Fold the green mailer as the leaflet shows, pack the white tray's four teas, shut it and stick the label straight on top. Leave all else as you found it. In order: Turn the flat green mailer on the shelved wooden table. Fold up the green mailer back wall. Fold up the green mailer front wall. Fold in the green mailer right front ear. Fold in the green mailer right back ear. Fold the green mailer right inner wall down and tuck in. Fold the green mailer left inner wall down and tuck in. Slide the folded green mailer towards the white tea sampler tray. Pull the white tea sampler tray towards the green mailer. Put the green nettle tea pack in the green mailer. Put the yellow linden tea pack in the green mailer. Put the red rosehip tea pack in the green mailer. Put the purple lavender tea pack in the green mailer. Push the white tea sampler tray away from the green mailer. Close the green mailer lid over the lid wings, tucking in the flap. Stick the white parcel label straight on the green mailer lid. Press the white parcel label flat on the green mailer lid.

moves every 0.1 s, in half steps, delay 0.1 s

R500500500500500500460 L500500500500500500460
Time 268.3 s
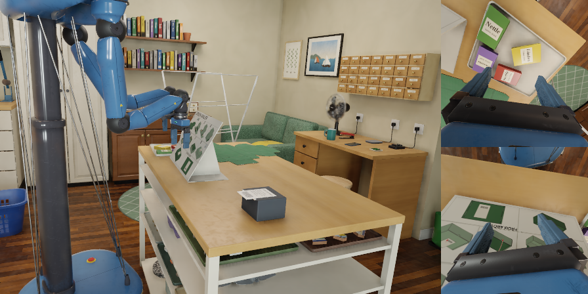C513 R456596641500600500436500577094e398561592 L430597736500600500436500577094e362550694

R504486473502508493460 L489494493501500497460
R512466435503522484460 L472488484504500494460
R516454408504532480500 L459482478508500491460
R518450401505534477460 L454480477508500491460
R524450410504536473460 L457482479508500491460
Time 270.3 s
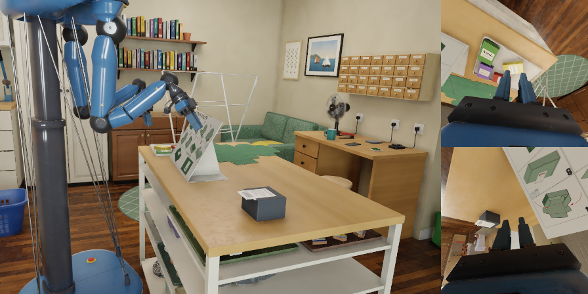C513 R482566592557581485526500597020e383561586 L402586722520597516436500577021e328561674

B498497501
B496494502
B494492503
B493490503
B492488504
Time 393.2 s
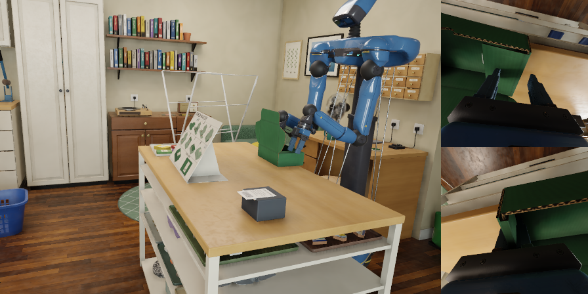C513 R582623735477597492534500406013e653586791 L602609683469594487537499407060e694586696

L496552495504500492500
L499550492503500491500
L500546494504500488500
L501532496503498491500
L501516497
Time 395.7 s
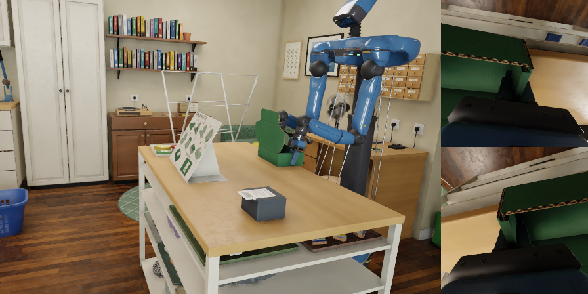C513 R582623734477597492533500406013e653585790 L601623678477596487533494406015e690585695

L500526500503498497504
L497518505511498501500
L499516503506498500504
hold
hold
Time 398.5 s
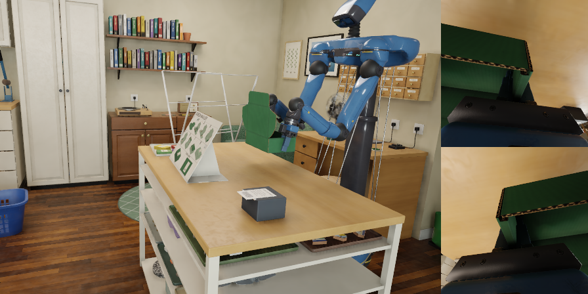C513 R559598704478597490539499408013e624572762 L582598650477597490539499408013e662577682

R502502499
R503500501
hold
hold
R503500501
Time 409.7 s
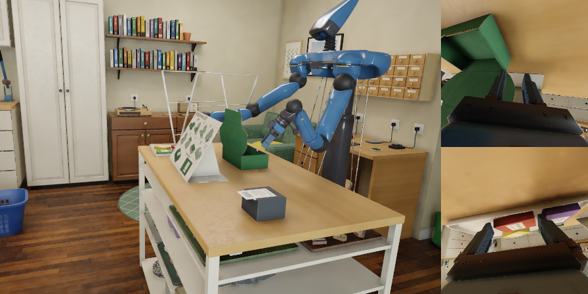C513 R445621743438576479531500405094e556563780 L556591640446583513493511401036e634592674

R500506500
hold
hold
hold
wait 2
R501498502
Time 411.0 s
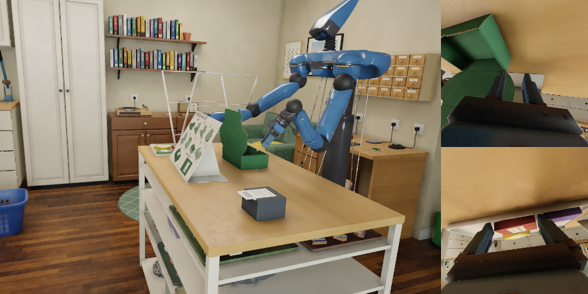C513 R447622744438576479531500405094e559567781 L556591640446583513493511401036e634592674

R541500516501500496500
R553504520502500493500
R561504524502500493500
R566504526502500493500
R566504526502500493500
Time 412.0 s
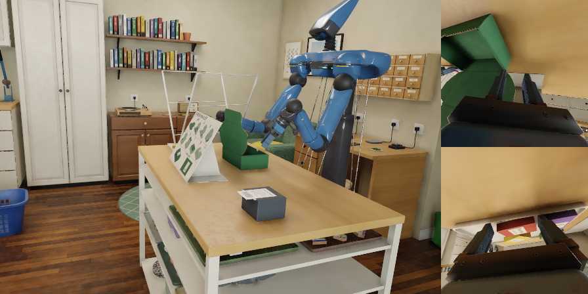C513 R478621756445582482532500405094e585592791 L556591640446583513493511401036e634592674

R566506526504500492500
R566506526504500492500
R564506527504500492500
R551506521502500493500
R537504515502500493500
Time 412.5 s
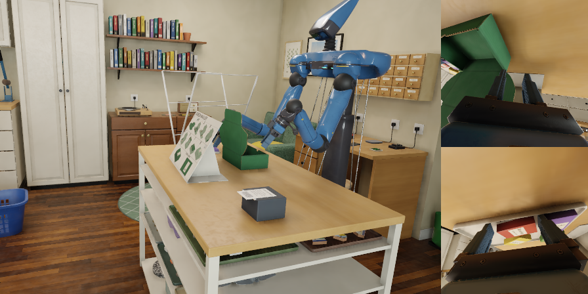C513 R495621763450585483532500405094e597598795 L556591640446583513493511401036e634592674

R522498509502500493500
R508484504504500492500
R493454498504500488500
R488436496506500481500
R492456496
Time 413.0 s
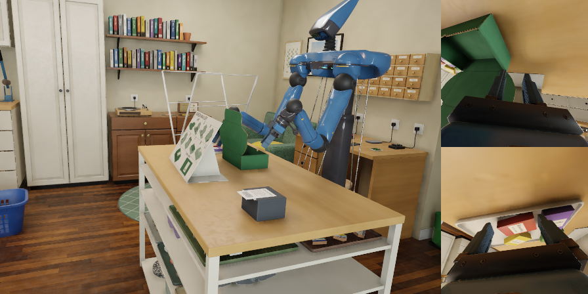C513 R498615764458589486532500405094e590595793 L556590640446583513493511401036e634592674

R497486499
hold
hold
R473496456503502491475
R447492412504502482500
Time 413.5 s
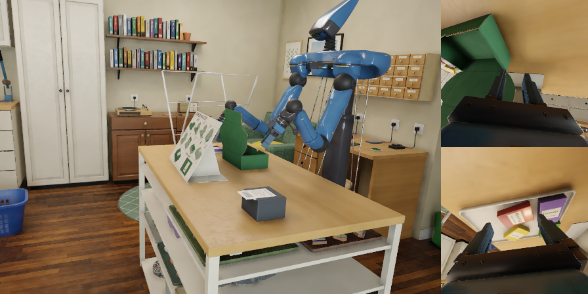C513 R497611763462592487531500405094e584592790 L556590641446583513493511401036e634592674

R438490396506502479500
R442492401506502481500
R451490417506500485500
R463492432503500489500
R468492441503502489500
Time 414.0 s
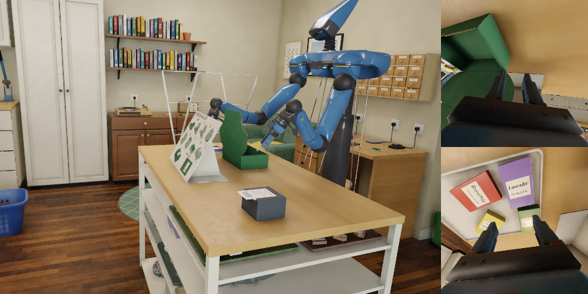C513 R481609738479598494530500405069e563568773 L556591640446583513494511401036e634592674

R473494452501502491500
R485496475
hold
hold
hold
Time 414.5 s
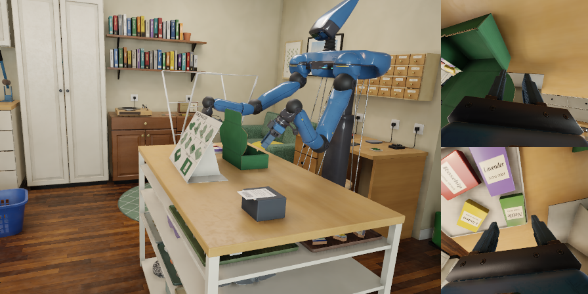C513 R477608730484599495529500404069e558557769 L556591640446583513493511401036e634592674

R502526499500498500500
R501552497
R499558498500498500500
R499548498
R500526500
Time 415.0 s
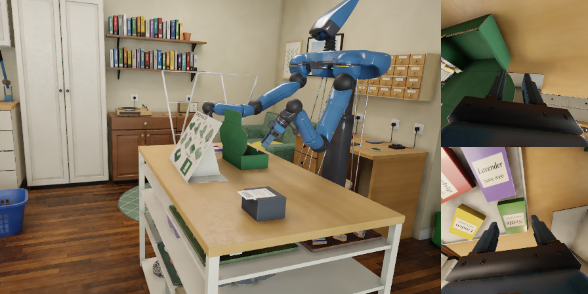C513 R477617729484599495530500405069e558557769 L556591640446583513493511401036e634592674

hold
hold
hold
R500500500500500500480
hold
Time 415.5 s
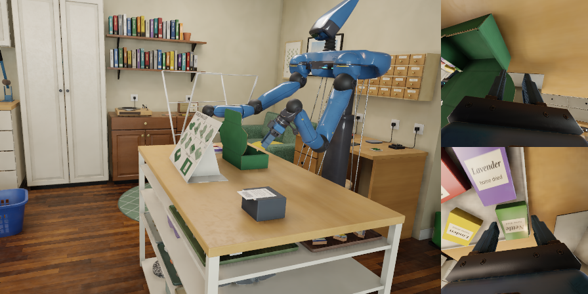C513 R477621729484599494531500405069e558557769 L556591640446583513493511401036e634592674

hold
hold
hold
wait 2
R502500499500500500494
R503492501501500502500 L500498500500502500500
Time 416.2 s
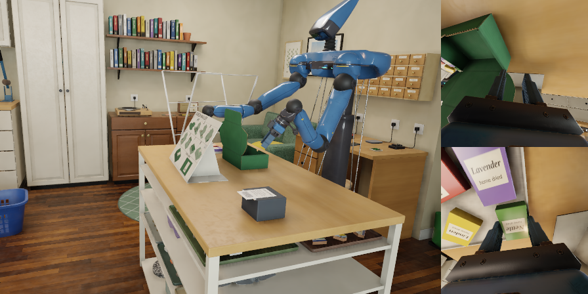C513 R477621729484599494530500405053e558557769 L556591640446583513493511401036e634592674

R504454501497500505500 L495496497503510503500
R507414502496498508500 L490492495504516507500
R527418512496498508500 L490490495503518508500
R554446522496498506500 L491490497503518508500
R568466528496496506500 L491492497503516508500
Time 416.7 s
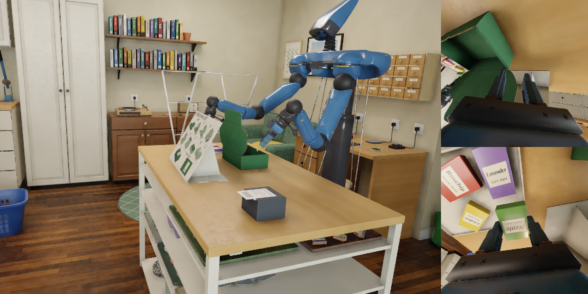C513 R483605732477597491532498405053e565570772 L554589639445580523479513403036e633590670

R582472531496496508500 L488490496503518508500
R597478537496498508500 L488488496503520508500
R606480532496498508500 L487490494503522509500
R609480516496496508500 L487490494503522509500
R592486471 L489488493503522509500
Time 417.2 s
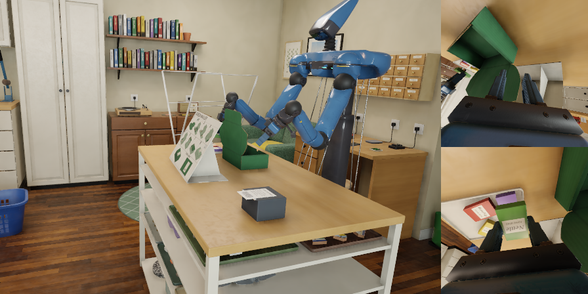C513 R506598740470594486535497406053e580586779 L550587638444575535461513409036e631586666

R566492421500498500500 L487488494504522511500
R549496395 L487492492505522509500
R543498389 L487492492505522509500
R543498389501498497500 L487488494503524509500
R545496390504498492500 L490488495503524509500
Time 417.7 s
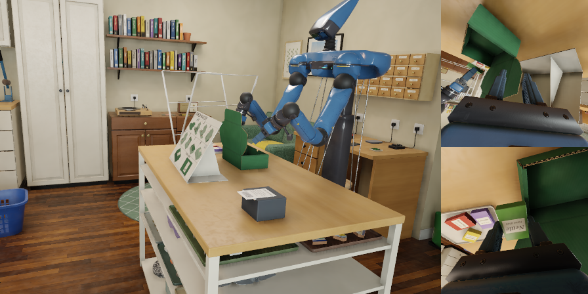C513 R523597716470594486536498407053e589588770 L547584636447568550441512420036e627581660

R546496392503498491500 L490488495503522509500
R545496390503498491500 L489488493503522509500
R543500389505498490500 L489488493504520511500
R542506391505498490500 L487490494505518515500
R534532419503500491500 L489490493505516515500
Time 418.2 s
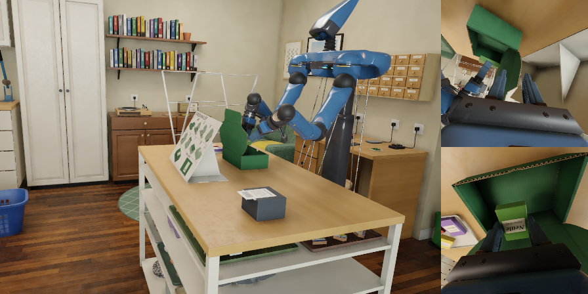C513 R537597682480598492537500407053e590573748 L543581634452560564423507436036e622572653

R520566453503500491500 L489488493503516514500
R508586478 L490488495501516515500
R501590496499500498500 L488488496501514516500
R499574503 L489488493503514516500
R499548503 L491490492504514513500
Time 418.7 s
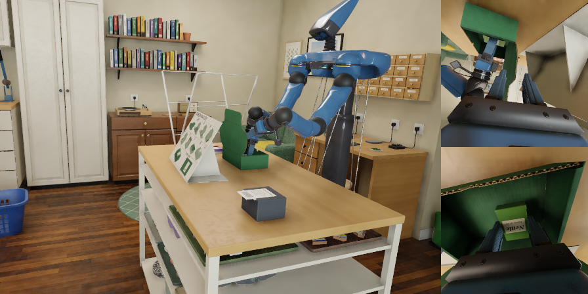C513 R540618676484599494537500407053e592572746 L540578632454551573414496449036e619564648

R501524502 L494492496503510509500
L499496498
hold
hold
R500500500500500500516
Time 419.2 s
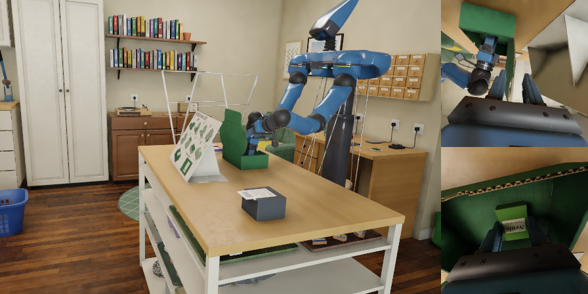C513 R540621676484598493537500407053e592573747 L540577631456548576412493453036e618561646

R500500500 L500500500
hold
hold
R501496502
R501464502
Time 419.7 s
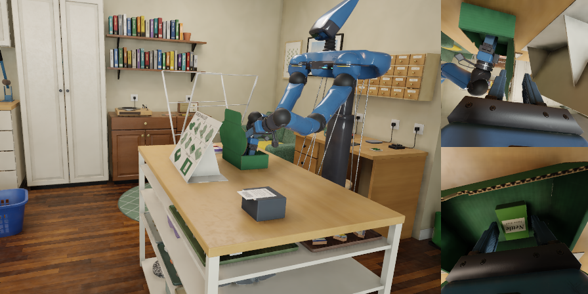C513 R540621676484598493537500407069e592573747 L540577631456548575412493452036e618561646

R500424500
R499404503
R497404509501502502500
R483434544497512505500
R466470581496524508500
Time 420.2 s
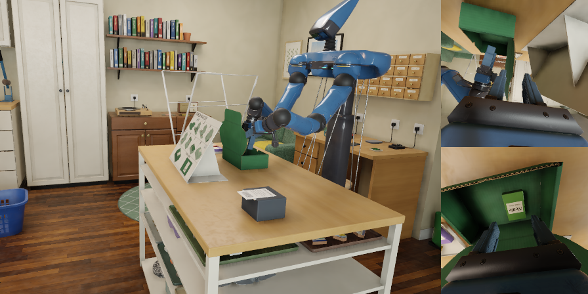C513 R538599680481598493534499406069e590571746 L540577631456548576412493452036e618561646

R457496605494530508500
R457506611492530509500
R457510611492532507500
R457510610494532506500
R457510610494532508500
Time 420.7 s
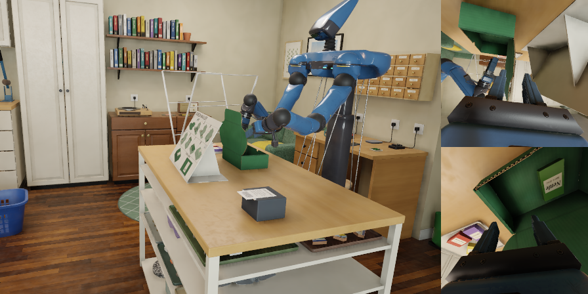C513 R527599706473596492508494401069e590582760 L539577632456548575412493453036e618561646

R457510610496532508500
R457510611499532504500
R457508610501532502500
R445510599501530497500
R427512584503528495500
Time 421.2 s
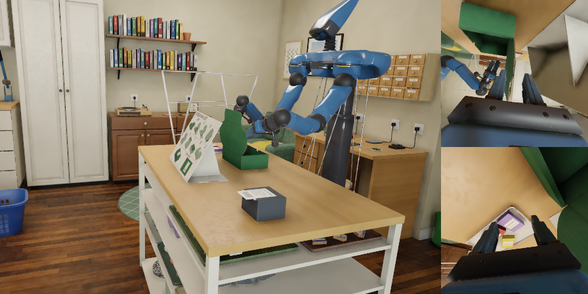C513 R513602739468595500476491403069e587590777 L540577632456548575412493452036e618561646

R409514562503524491500
R399514544503520489500
R393512538501518489500
R392512536501516491500
R407510531501514491500
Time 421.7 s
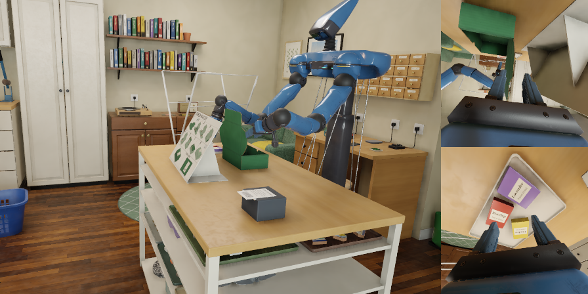C513 R485606753479598507456497410069e567575778 L539577631455548575412493452036e618561646

R424508525499512492500
R431508521500512494500
R450504515501508497500
R479500505500502500500
hold
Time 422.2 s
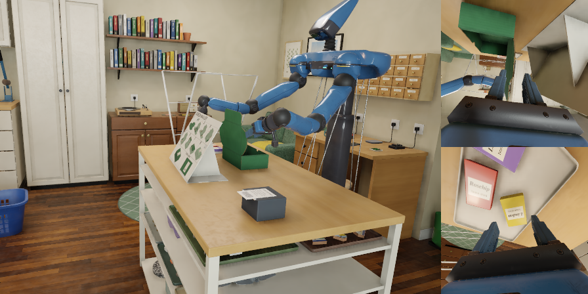C513 R469608758485599509449500414069e553557779 L539577631456548575412494452036e618561646

hold
hold
R502504499
R500526500
R500548500
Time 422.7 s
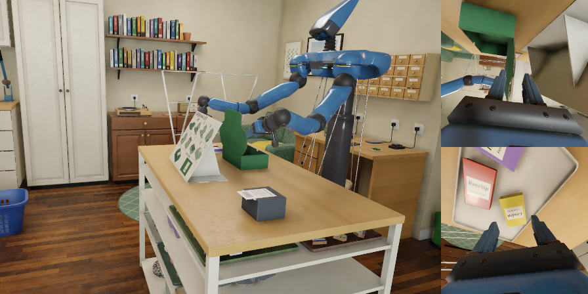C513 R469609758485598509449500414069e554558779 L540577631456548575412493452036e618561646

R500554500
R500548500
R500528500
hold
hold
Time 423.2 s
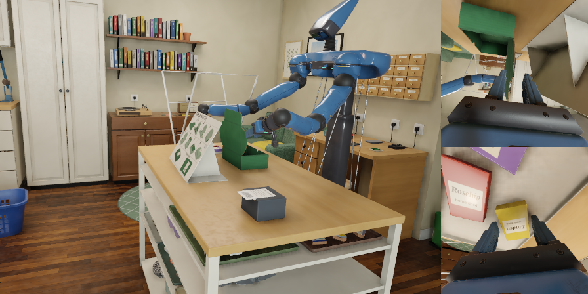C513 R469621758485598509449500414069e554558779 L539577631456548575412493452036e618561646

hold
R500498500500500500480
hold
hold
hold
hold
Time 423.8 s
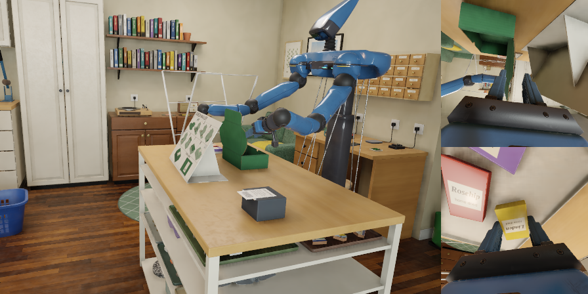C513 R469621758485598509449500414054e554557779 L540577631456548575412493452036e618561646

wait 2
R502500499500500500494
R502494499500498500500
R504460499497490503500
R506420498494482508500
R523418494494478508500
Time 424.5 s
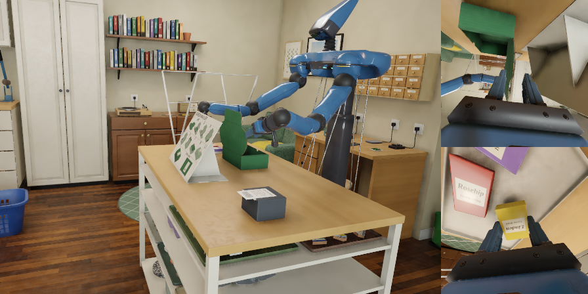C513 R470612757481598505455496411053e556563780 L539577631456548575412494452036e618561646

R554442484498476507500
R576462476499474509500
R595472468497470509500
R608478464497466509500
R614482462499466509500
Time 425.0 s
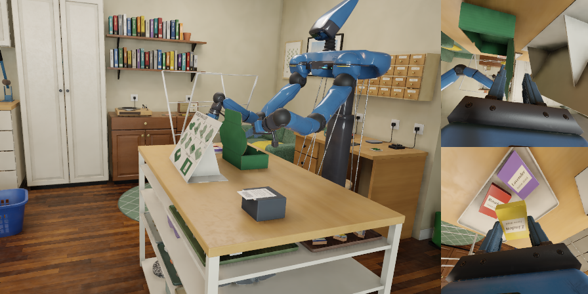C513 R489601751472596497478491403053e569578781 L540577631456548576412494453036e618561646

R613482460499466511500
R601486443499468511500
R585490421499472511500
R566494402500476506500
R552496390500480500500
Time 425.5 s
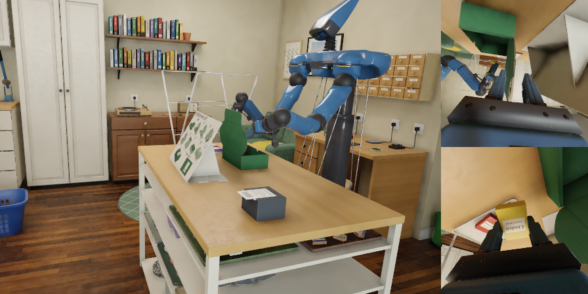C513 R517597732465593487510490401053e590591777 L540577632456548575412493453036e618561646

R544496386503482497500
R544498386506484494500
R544496386506484494500
R545496388508482493500
R545496388508484493500
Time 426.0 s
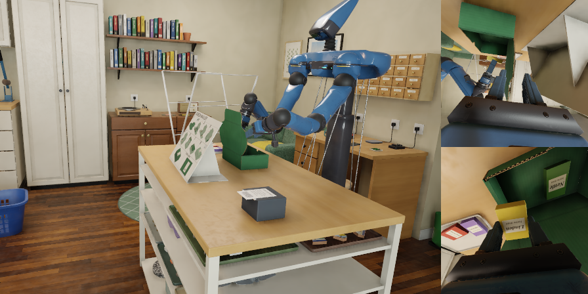C513 R530597701472595488526495404053e590583760 L540577631456548575412493452036e618561646

R545498390506484492500
R542516399506484492500
R534538413506488492500
R520564447506492492500
R507580483506498492500
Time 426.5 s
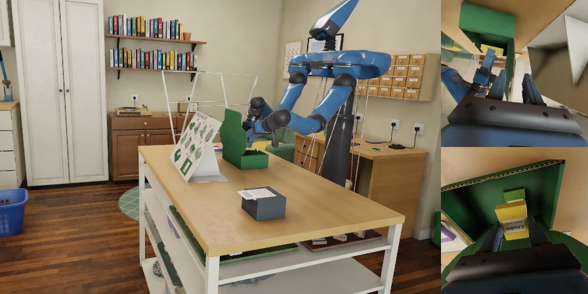C513 R540605676481598492537500407053e592572745 L540577631455548575412493452036e618561646

R500570500502500493500
R499548503
R501524502500500500500
hold
R500498500
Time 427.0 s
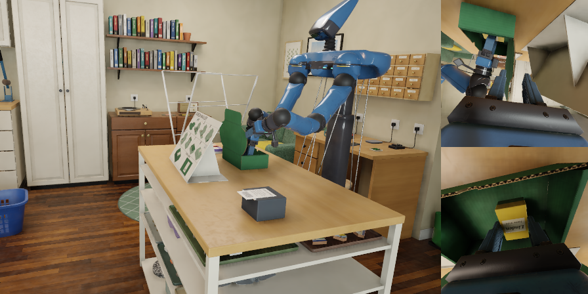C513 R540616676484598493537500407053e592573746 L540577632456548575412493452036e618561646

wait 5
R500498500
hold
hold
R501500502500500500516
hold
hold
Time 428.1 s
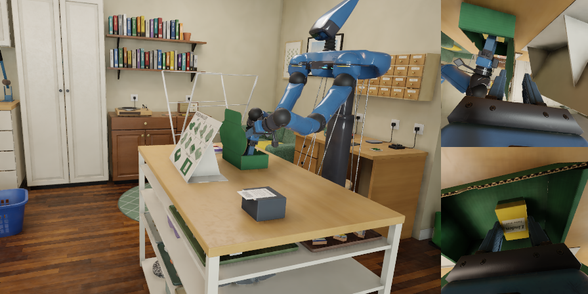C513 R540616676484598493537500407053e592573746 L540577631456548575412493452036e618561646

R500498500
hold
hold
R500494500
R500460500
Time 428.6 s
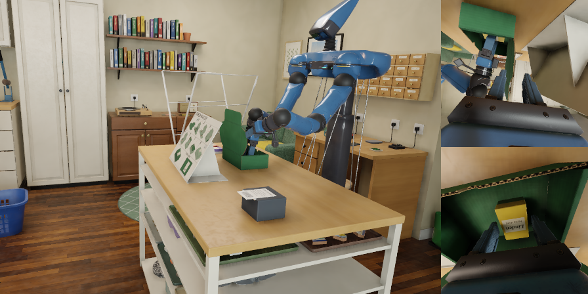C513 R540616676484598493537500407069e592572746 L540577631456548575412493452036e618561646

R499420503498500501500
R491414524495510504500
R481434551494522506500
R468466580494534506500
R458494603491544505500
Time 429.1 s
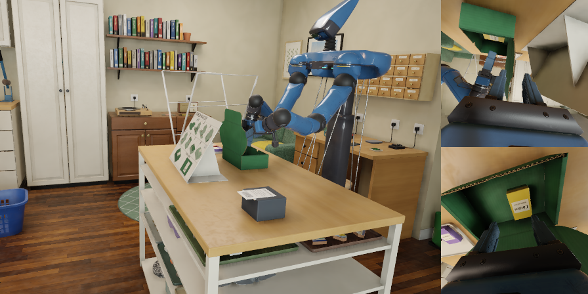C513 R536598686478597491523497403069e590575750 L540577631456548575412493452036e618561646

R453510613489550504500
R454512615491552505500
R456510614494550508500
R457510611497550511500
R455510612497552509500
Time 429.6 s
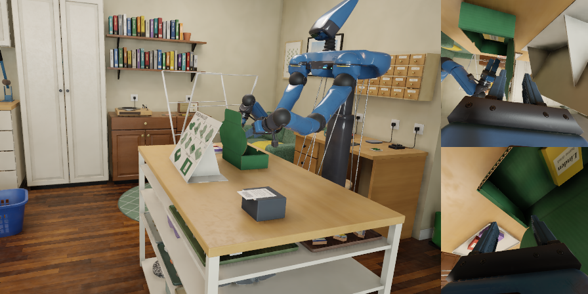C513 R524600714470595495481488403069e590585764 L539577632456548575412493452036e618561646

R455510612492550507500
R453510613488548502500
R448512608485548494500
R436516598488546489500
R426522586496546487500
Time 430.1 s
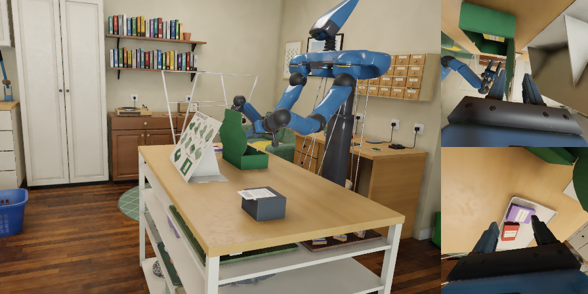C513 R510603744468595500439480424069e588590778 L540577632456548575412493452036e618561646

R426522574506544479500
R429520566513542470500
R447514549513532475500
R477506525506516487500
R496500506
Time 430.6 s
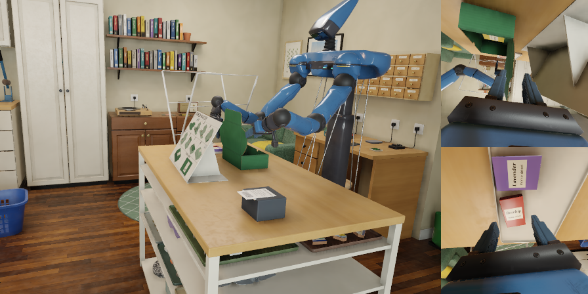C513 R492609761491599515413500451069e569577781 L539577631456548575412494452036e618561646

hold
hold
hold
hold
R499500498
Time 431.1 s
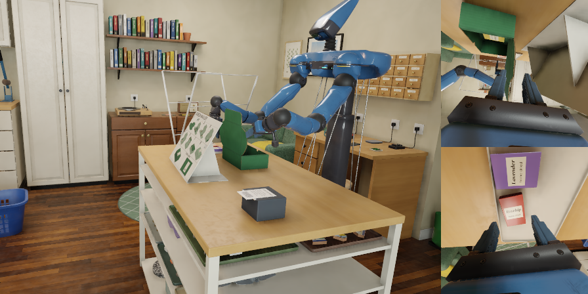C513 R492608761492599515413500451069e568576781 L540577631456548575412493452036e618561646

R501500497
hold
hold
hold
R501526502
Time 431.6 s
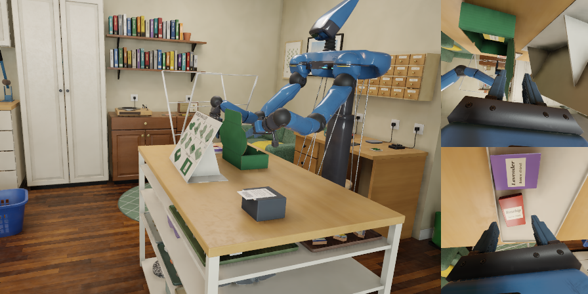C513 R492608761491599515413500451069e568576780 L540577631456548575412493452036e618561646

R501552502
R501556502
R500548500
R500528500
hold
